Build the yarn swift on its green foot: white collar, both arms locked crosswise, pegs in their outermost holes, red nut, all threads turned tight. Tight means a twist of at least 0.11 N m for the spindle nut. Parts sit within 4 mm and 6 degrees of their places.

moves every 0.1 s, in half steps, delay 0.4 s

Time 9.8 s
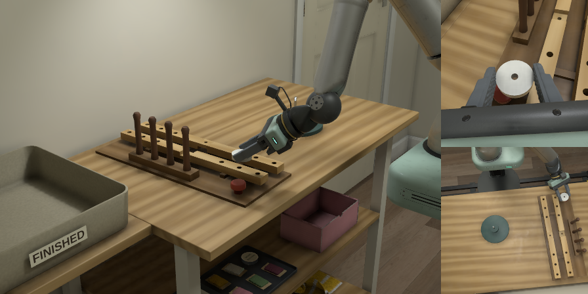C523 R512638578423558527534500594047e591529600

R544488584501538499500
R544488584500538500500
R544488587500538500500
R545490588500538500500
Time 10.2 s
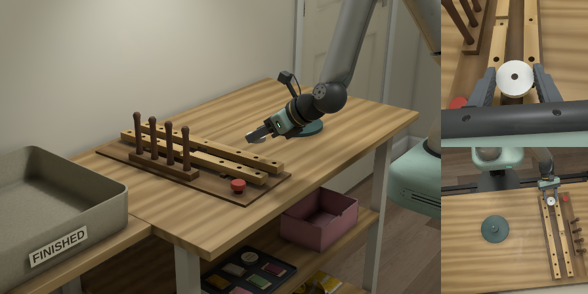C523 R521635597434558548559500581047e598525601

R547490590500538500500
R548492591500538500500
R549492595501538499500
R550494598501538499500
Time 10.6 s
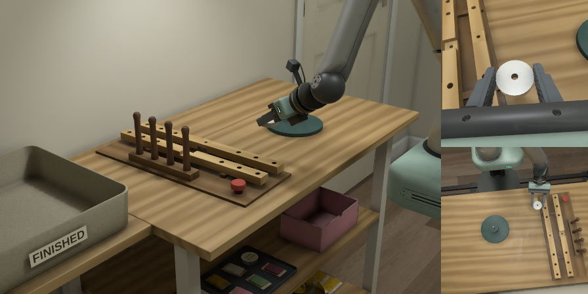C523 R532632619453558567582500557047e602522603

R550498601500536500500
R548502600500532500500
R539508589501526501500
R529516573501520501500
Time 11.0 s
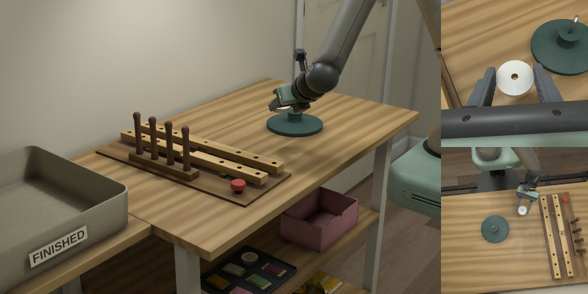C523 R541631637472558576594500535047e606521607

R518518548500512500500
R507518527500508500500
R502510513
hold
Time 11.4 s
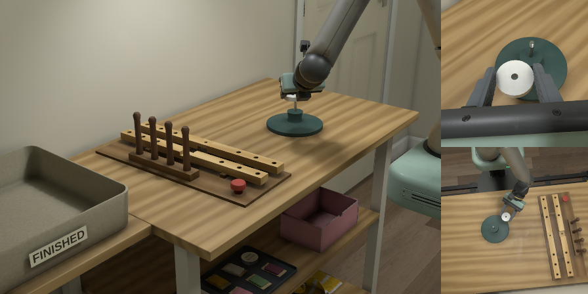C523 R551633659490558581599501512047e605523613

R501500499
hold
R500500500
R502500510
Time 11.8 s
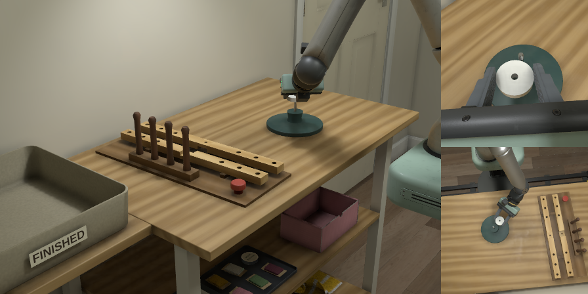C523 R552635663493558581600501508047e603524615

R502500521499500499500
R503500531
R505500535
R506502534497500500500
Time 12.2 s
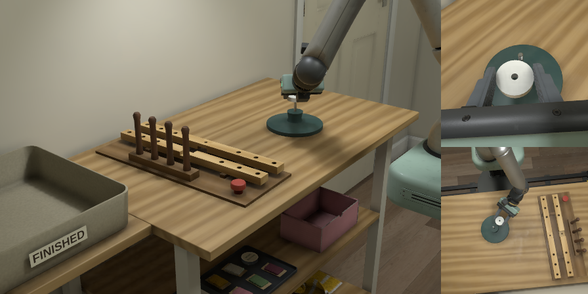C523 R552635663493558581600501508047e603524615

R506502531
R503502523
R502502513
R500502506
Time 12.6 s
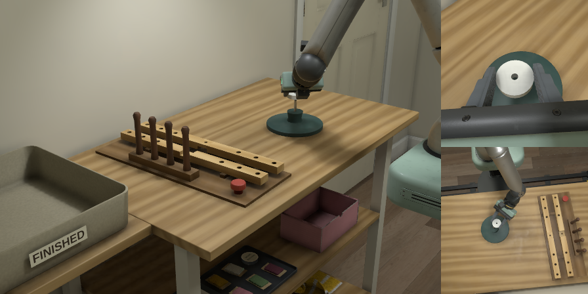C523 R553635670494559581600500508047e605524618

R500504503
R501508501
R500512500
R500514500
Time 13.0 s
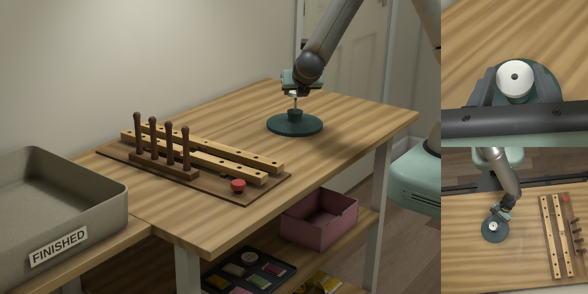C523 R553636674494559580600500508047e605525619

R500514500
R500514500
R500512500
R500508500
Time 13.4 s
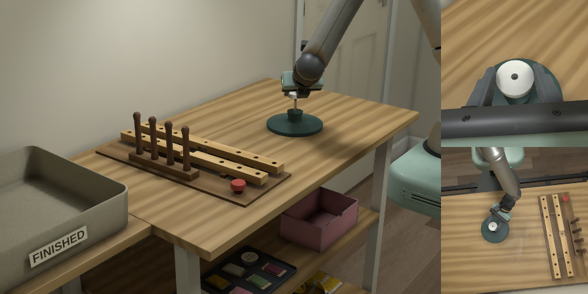C523 R553638675494559580600500508047e603526620

hold
hold
R500498500500496500500
R500494500500492500500
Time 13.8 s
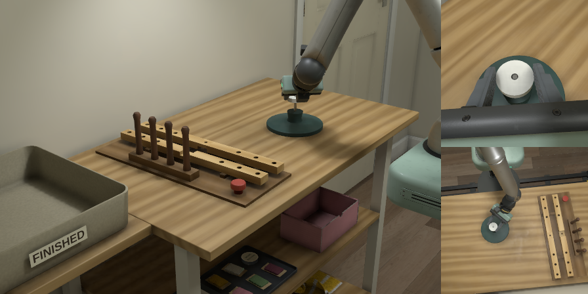C523 R553640675493559580600500508047e601527621

hold
hold
R499504499
R500508500
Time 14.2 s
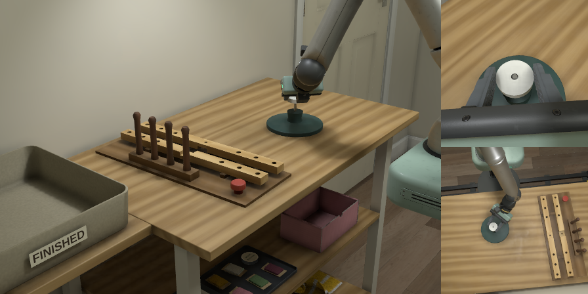C523 R553640675491559580599500511047e602526621

hold
hold
R500502500499504499500
R500504500499508499500
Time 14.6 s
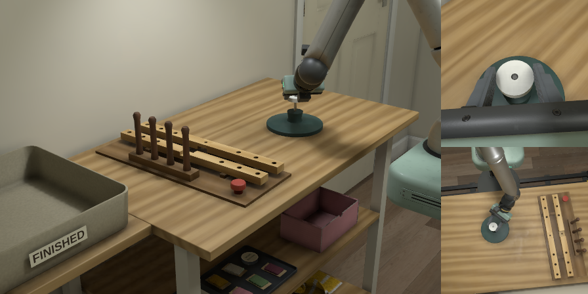C523 R553640675491559580599500512047e602527621

R501502501
R500502503
Re504502510
R500504503
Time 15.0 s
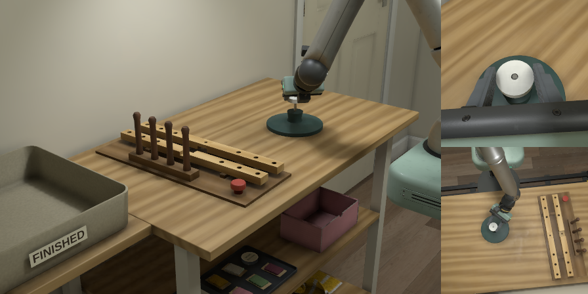C523 R553640675493559580600500509047e601527621

R499502499
R497502497
R500500497
R501500496
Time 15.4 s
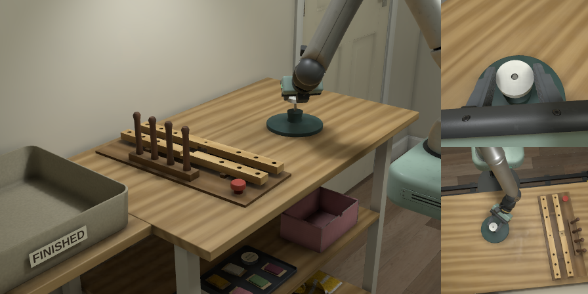C523 R553641675494559580600500508047e602527622

R504500499
R503500500
R501500501
R500500503
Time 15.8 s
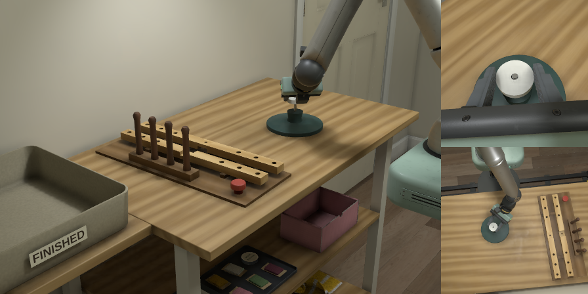C523 R553641675494559580600500508047e601528622

R499500501
R499498499
hold
hold
